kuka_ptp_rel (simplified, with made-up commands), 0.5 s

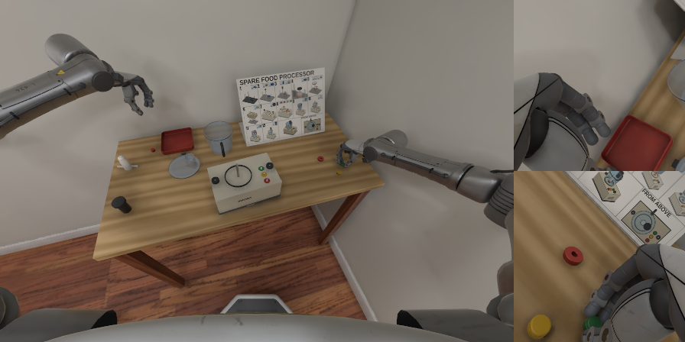R joints 44 59 -64 80 74 -30 -1, 707 -385 17, 1 0 -100, 86 51 1, 11, tips 16 35 135, 26 63 136, 7 63 136, -10 44 67. L joints 55 70 -50 97 68 -59 29, 732 395 283, 0 0 -100, -98 20 0, 33, tips 15 -26 134, 25 -75 135, 7 -75 135, -11 -44 72. Torso joints 835. Base. Head 0 52. Camera 131 0 686, 62 0 -79, 0 -100 0

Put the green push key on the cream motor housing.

R: PTP_REL {A1 0.53, A2 2.23, A3 -0.25, A4 9.37, A5 -8.37, A6 -2.89, A7 10.68}
R: GRIP(0.0)
R: SET_ring({ring_x 0.0, ring_y 1.0, ring_z -3.3})
L: PTP_REL {A1 -0.07, A2 0.18, A3 0.07, A4 0.22, A5 0.03, A6 0.01, A7 0.08}
